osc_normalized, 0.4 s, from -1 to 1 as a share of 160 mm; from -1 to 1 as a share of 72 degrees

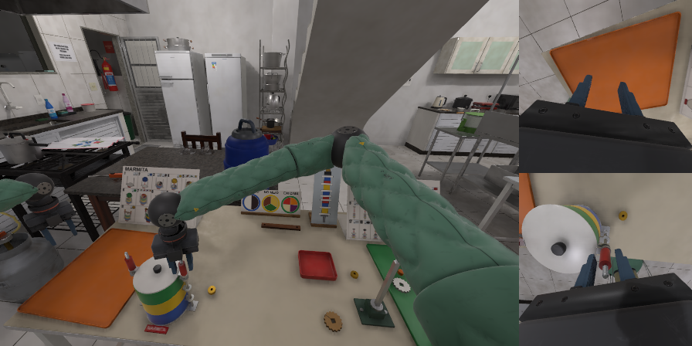R 581 119 201, -1 0 -100, 4 -100 0, 34. L 820 557 181, -1 0 -100, 66 -75 0, 48. Base. Camera 154 -14 711, 87 -20 -46, -22 -98 1

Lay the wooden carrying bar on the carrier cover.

[0.003, -0.001, 0.249, -0.001, 0.000, 0.003, 0.38, 0.000, 0.000, 0.000, 0.000, 0.000, 0.000, 0.13, 0.000, 0.000, 0.000]
